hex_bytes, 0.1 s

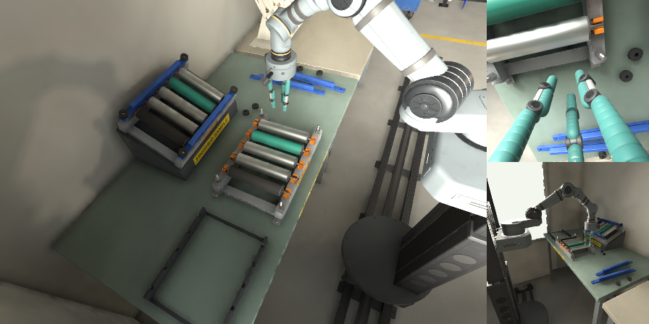R 75 685 776, 1 100 0, -100 1 -4, 36. Base. Camera 799, -8 80 60, 100 10 0

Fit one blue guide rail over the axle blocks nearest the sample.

800800800800800800B71801673800
